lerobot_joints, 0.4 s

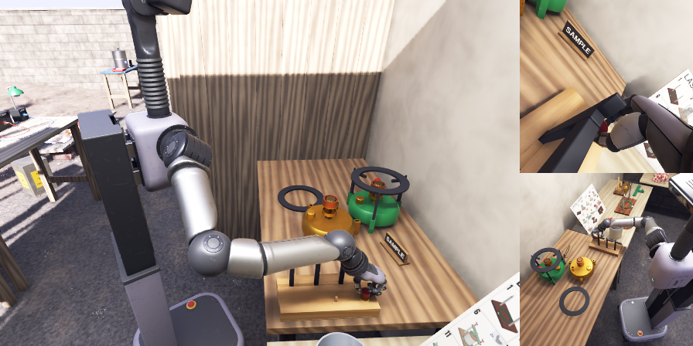R joints 140 117 34 93 55 48 -156, 382 -540 61, 0 1 -100, 86 -50 0, 16, tips 13 24 105, 20 52 105, 5 53 106, -8 34 52. Torso joints 815. Base. Camera -122 -831 697, 46 75 -48, 85 -53 -1
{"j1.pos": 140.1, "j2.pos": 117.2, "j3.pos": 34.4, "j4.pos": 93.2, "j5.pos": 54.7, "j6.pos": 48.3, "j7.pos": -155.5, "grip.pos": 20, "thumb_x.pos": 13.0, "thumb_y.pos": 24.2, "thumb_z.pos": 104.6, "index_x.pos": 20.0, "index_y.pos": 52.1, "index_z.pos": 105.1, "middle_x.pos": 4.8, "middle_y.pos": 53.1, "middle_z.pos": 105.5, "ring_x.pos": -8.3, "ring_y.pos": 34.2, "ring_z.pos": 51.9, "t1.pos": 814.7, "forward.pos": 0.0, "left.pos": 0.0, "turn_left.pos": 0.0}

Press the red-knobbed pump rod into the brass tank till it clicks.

{"j1.pos": 138.9, "j2.pos": 117.1, "j3.pos": 37.5, "j4.pos": 94.7, "j5.pos": 55.4, "j6.pos": 50.5, "j7.pos": -155.9, "grip.pos": 1, "thumb_x.pos": 13.8, "thumb_y.pos": 38.3, "thumb_z.pos": 100.6, "index_x.pos": 18.9, "index_y.pos": 45.5, "index_z.pos": 103.0, "middle_x.pos": 4.6, "middle_y.pos": 45.0, "middle_z.pos": 102.5, "ring_x.pos": -8.2, "ring_y.pos": 34.2, "ring_z.pos": 49.2, "t1.pos": 814.7, "forward.pos": 0.1, "left.pos": 0.1, "turn_left.pos": 0.0}
